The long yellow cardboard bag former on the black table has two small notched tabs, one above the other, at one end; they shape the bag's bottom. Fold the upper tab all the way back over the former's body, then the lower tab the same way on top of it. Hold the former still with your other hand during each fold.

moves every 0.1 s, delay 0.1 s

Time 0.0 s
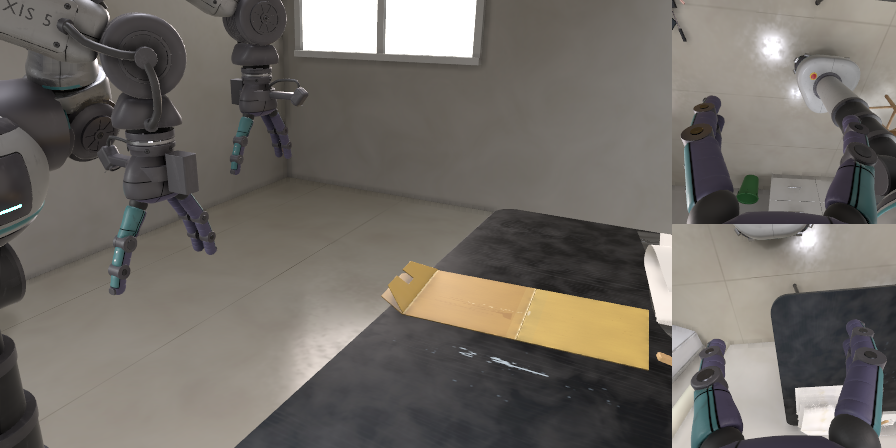C520 R463551366500600500552500585083t500450596i508549597m492549597e412492349 L476546436500600500448500415083t500550596i508451597m492451597e431480413

hold
R500500501503502498500 L501502501498495500500t500496500i500504500m500504500
R501501501507506495500 L503505503496488501500t500493500i500507500m500507500
R502502502510509493500 L505508504494484501500t500490500i500510500m500510500
R503503503511509492500 L506510505494482501500t500489500i500510500m500510500
R503503503511509493500 L507511506494482501500t500491500i500511500m500511500
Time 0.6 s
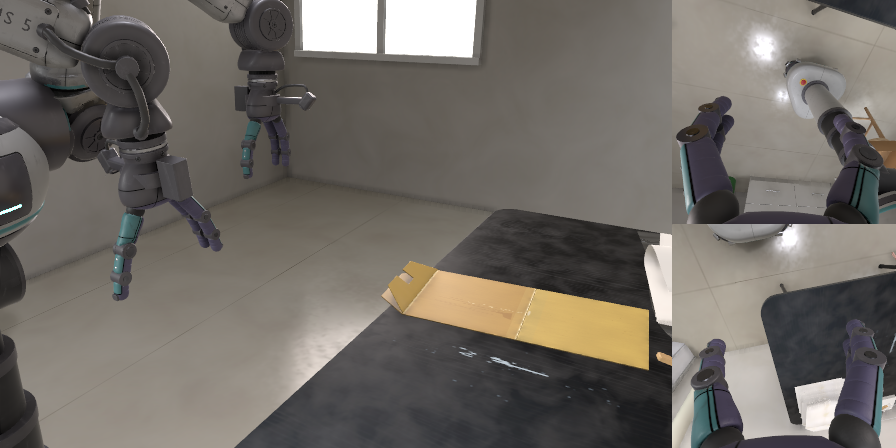C520 R464552367511599513560483578083t500450596i508549597m492549597e410491345 L478550438499600492468493406067t500540596i508461597m492461597e436480416

R504504503512509494500 L508512506494483500500t500493500i500511500m500511500
R504504504512509494500 L509513506494483499500t500495500i500511500m500511500
R504505504512509494500 L509514507494482499500t500495500i500511500m500511500
R504505504512509494500 L509516508494482499500t500494500i500512500m500512500
R505505504512510494500 L510517508495482499500t500493500i500512500m500512500
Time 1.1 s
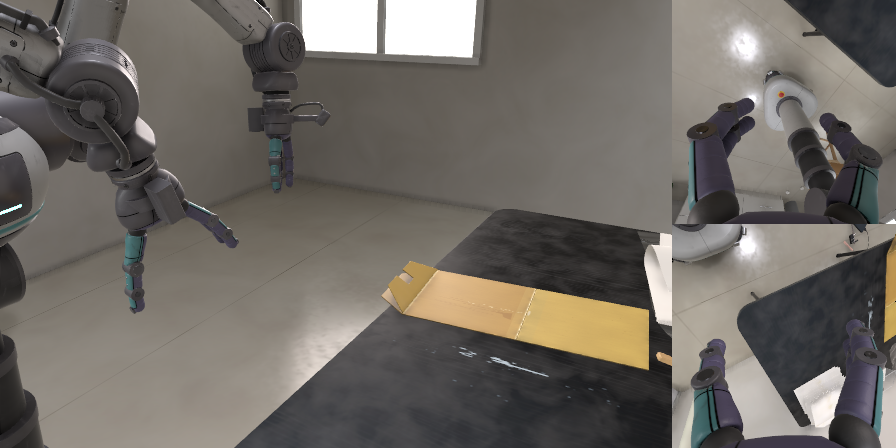C520 R466554369524593530568462562083t500450596i508549597m492549597e409492340 L482556441504598482497482402045t500532596i508475597m492475597e443481421

R505506505512510495500 L511517508495482499500t500492500i500505500m500505500
R505507505512509496500 L511517509495483498500t500492500i500505500m500505500
R506506505512509496500 L511518509495483498500t500491500i500504500m500504500
R506507506512509496500 L511519510495482497500t500494500
R506507505512510496500 L512519510496482497500t500494500
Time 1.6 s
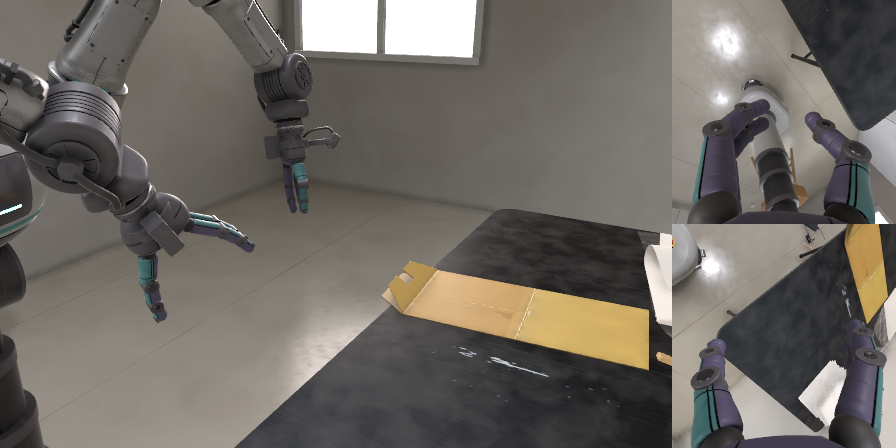C520 R470558372538581544574445539083t500450596i508549597m492549597e409495334 L488566445514596476528473408024t500520597i508485597m492485597e452485429

R506508505513510497500 L513519510496482497500t500496499i500503499m500503499
R506508505513510498500 L513520510496483496500t500492497i500505498m500505498e514511518
R506509505512510498500 L513520510496483495500t500498500i500499500m500499500
R506509505512510498500 L513520511496483495500i500498500m500498500
R506509505512510498500 L513520512497482495500
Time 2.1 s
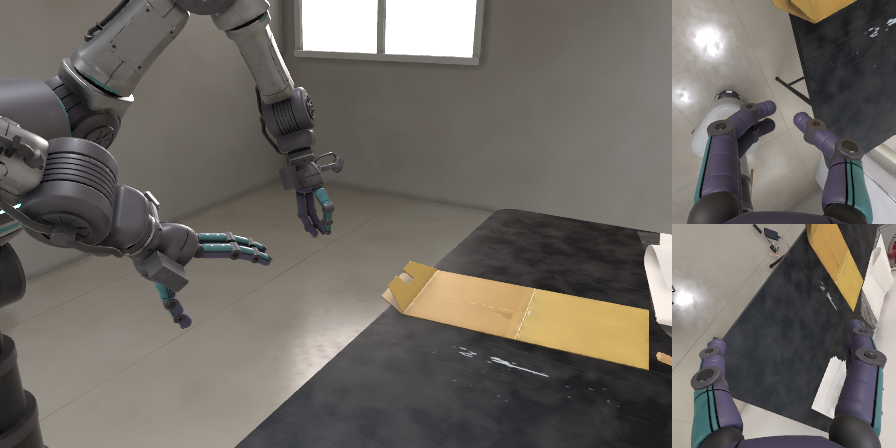C520 R474563375552566553575434508083t500450596i508549597m492549597e412504327 L496578451530592475556462427015t500514596i508488596m492488596e460492443

R506509504512510499500 L513519512497482494500
R505509504512510500500 L513519512497483493500
R505510504512510500500 L513519512497484493500e506517522
R505510503512511500500 L512518512497484492500e510519510
R505510502512511501500 L513517512497484490500
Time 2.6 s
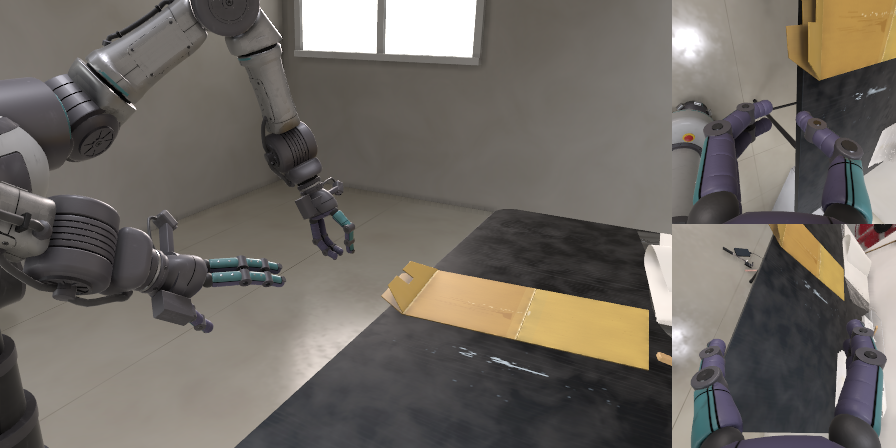C520 R477568377564553556573436478083t500450596i508549597m492549597e414514323 L504589458548586482570450450017t500514596i508486596m492486596e464501455

R505510503511511501500 L513517513497485489500
R505509503510512502500 L513517513497486488500
R504509502510512503500 L512515513496487487500
R503509501510512503500 L511514514496488486500
R503509501509512503500 L511513514496490485500
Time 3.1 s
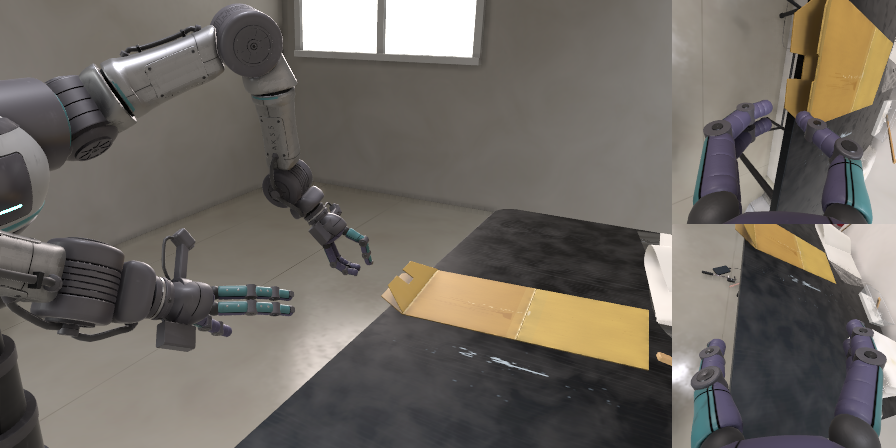C520 R480573378574546550568446450083t500450596i508549597m492549597e416524322 L511597465570571492567431472017t500514596i508486596m492486596e471513456

R503509501509513503500 L510511514495494484500
R503508501508513504500 L509509515494497483500
R502507500508513504500 L508507515493499483500
R502507500507514504500 L508505515493502483500
R501507500506514505500 L506502515493504484500
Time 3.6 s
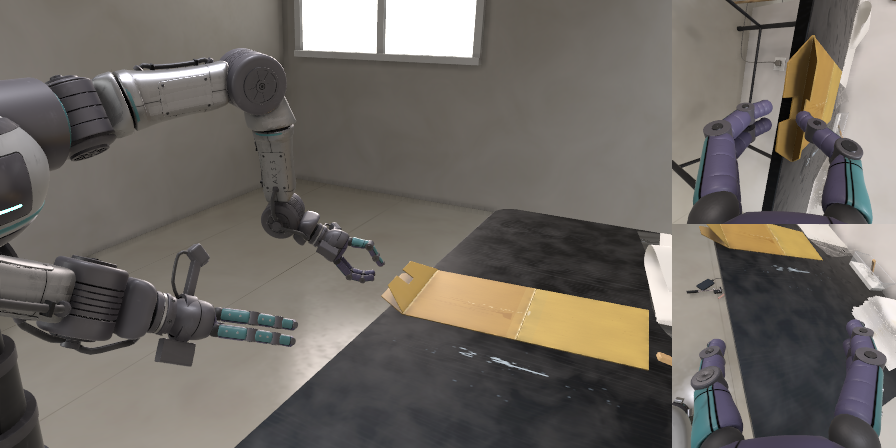C520 R481577378581544538555460427083t500450596i508549597m492549597e419530323 L516602473588546489544411484017t500514596i508486596m492486596e468528468

R501506500505514505500 L504499514492506485500
R501505500504515505500 L503497512491508486500e489524513
R501504500503515506500 L502495511491510486500
R501503500502511504500 L501496507493508490500
R500501500
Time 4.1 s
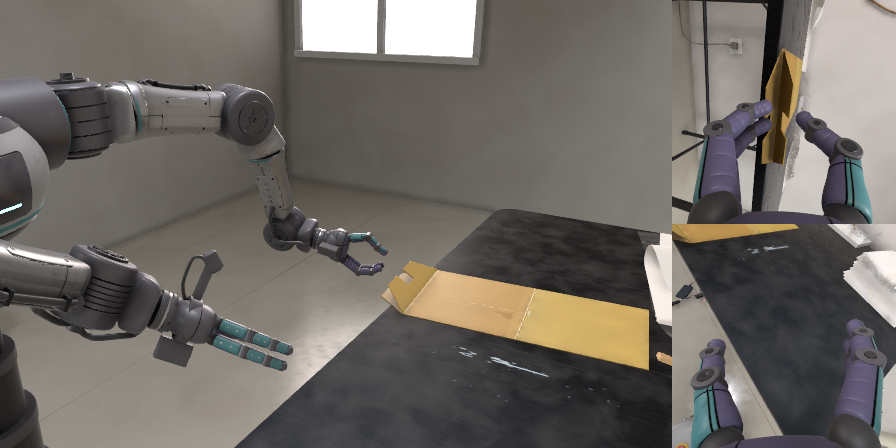C520 R482580378584550521539469413083t500450596i508549597m492549597e421530328 L518600479594521472520402493017t500514596i508486596m492486596e463539475

hold
hold
L500501500500500500500
L503507498499500497500
L506514496499500495500
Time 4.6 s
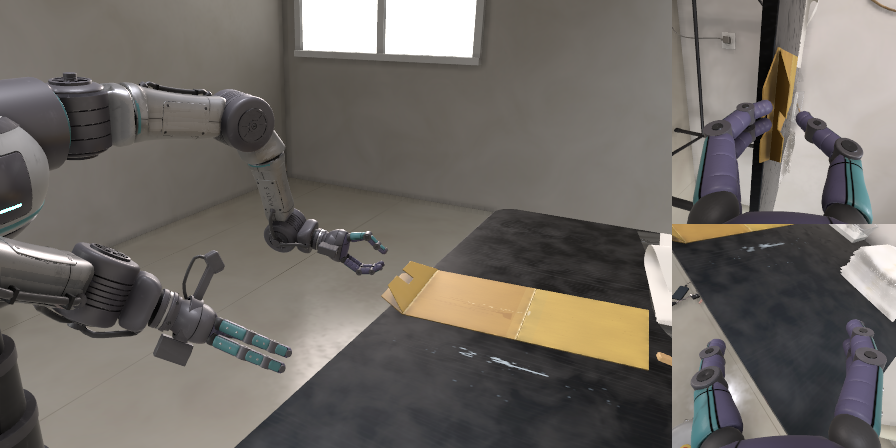C520 R482580378585550519538470413083t500450596i508549597m492549597e422530328 L519601479594517471516401495017t500514596i508486596m492486596e463543474

L509516494498500494500
L512513492498500494500
L513507492499500496500
L514503492
L512501494
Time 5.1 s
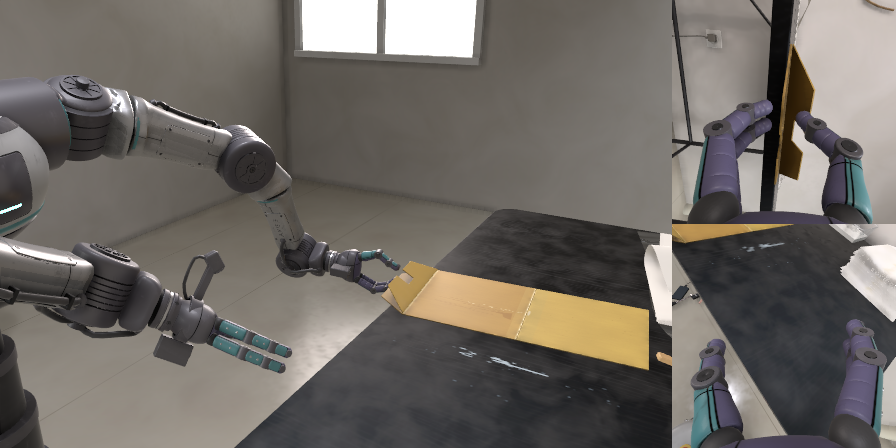C520 R482580378585550519538470413083t500450596i508549597m492549597e422530328 L525606475595509470508400497017t500514596i508486596m492486596e464555467

L508500496
L504499498
hold
hold
Lt500497499i500501500m500501500
Lt500494499i500504500m500504500
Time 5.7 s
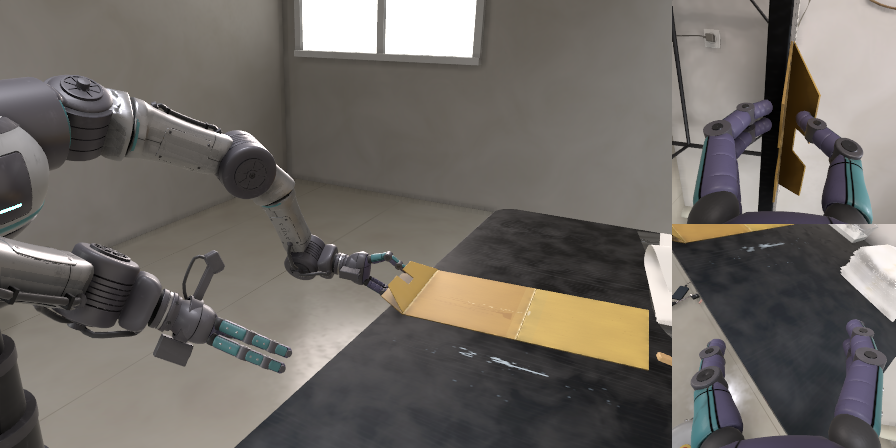C520 R482580378585550519538470413083t500450596i508549597m492549597e422530328 L528606474595509470508400497016t500514596i508486596m492486596e465556466

Lt500494500
Li500504500m500504500
Lt500496500i500504500m500504500
Lt500495500i500504500m500504500
Lt500495500i500504500m500504500
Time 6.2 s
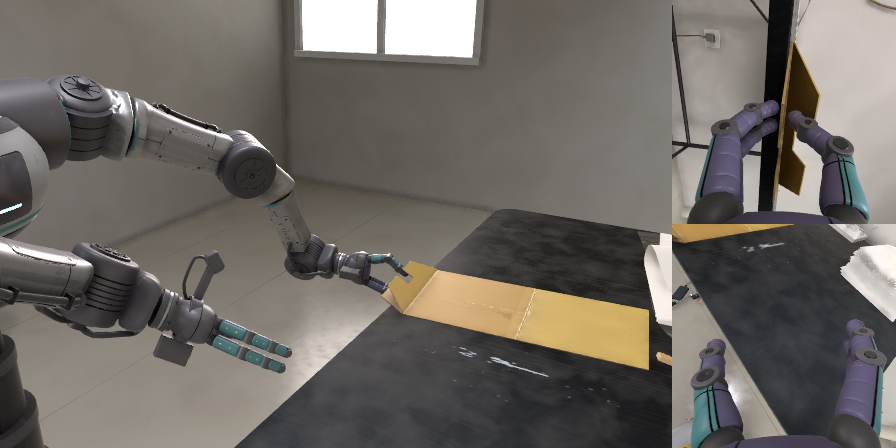C520 R482580378585550519538470413083t500450596i508549597m492549597e422530328 L528606474595509470508400497003t500506596i508492596m492492596e465556466

Lt500496500i500504500m500504500
Lt500498500i500505500m500505500
Lt500495498i500503499m500503499
Lt500485491i500510495m500510495
Lt500477483i500517490m500517490
Lt500476481i500519488m500519488
L499500499i500519488m500519488
L493500493500502500500
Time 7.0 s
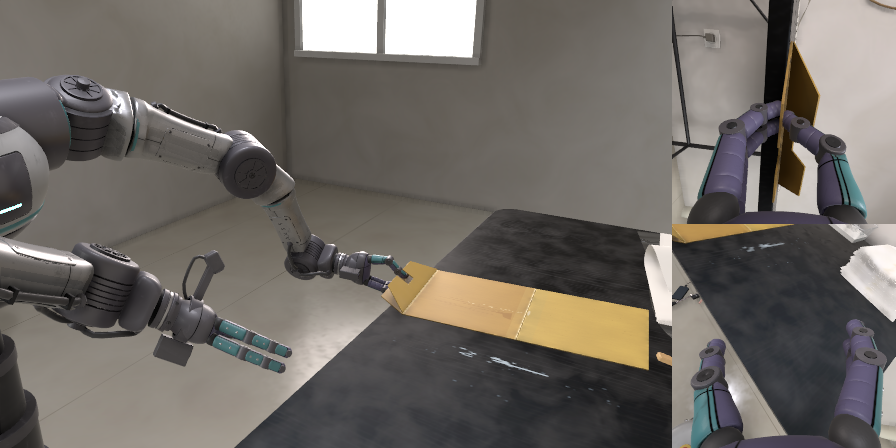C520 R482580378585550519538470413083t500450596i508549597m492549597e422530328 L527606474595509470508400497000t500502595i508495596m492495596e465556466

L485500485500503500500
L478500477500503500500
L474500472500504500500
L470500468500504500500
L467500465500504500500
